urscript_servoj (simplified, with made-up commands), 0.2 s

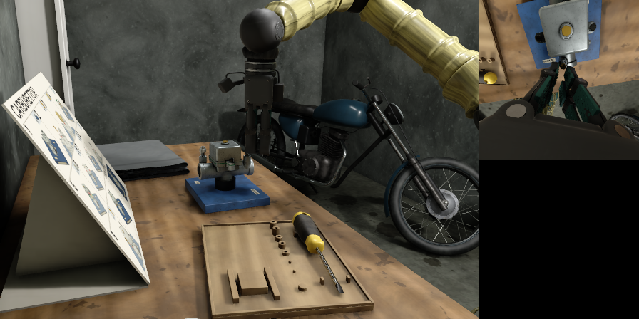R joints 142 45 46 116 120 74 64, 637 -219 938, 0 0 -100, -19 -98 0, 13. Torso joints 448. Camera 746 655 1164, -8 -96 -28, -100 8 1
servoj([2.4757, 0.7901, 0.7999, 2.0286, 2.0929, 1.2925, 1.1173])
rq_move(225)
set_torso([0.448])

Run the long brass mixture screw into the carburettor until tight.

servoj([2.4318, 0.8363, 0.8590, 2.0274, 2.0563, 1.3408, 0.6735])
rq_move(203)
